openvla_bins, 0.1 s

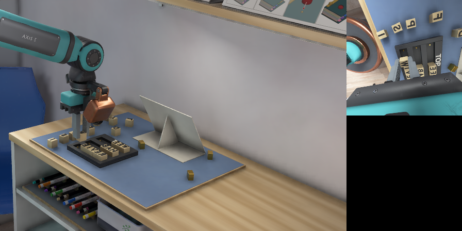R -255 47 1596, -8 93 35, 70 -19 69, 21. Camera 1490, 7 -93 -36

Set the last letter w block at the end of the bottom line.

127 129 129 129 128 127 0
